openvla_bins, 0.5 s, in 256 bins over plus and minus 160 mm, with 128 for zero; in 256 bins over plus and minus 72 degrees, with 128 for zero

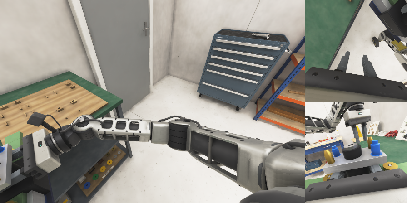R -355 170 251, -75 44 -50, -67 -48 57, 53. L -495 210 179, 0 77 64, 95 20 -24, 36. Base. Head -20 40. Camera 1255, 0 -76 -65

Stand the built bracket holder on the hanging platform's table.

129 128 128 128 128 128 101 128 128 129 128 128 128 83 128 128 116 128 128
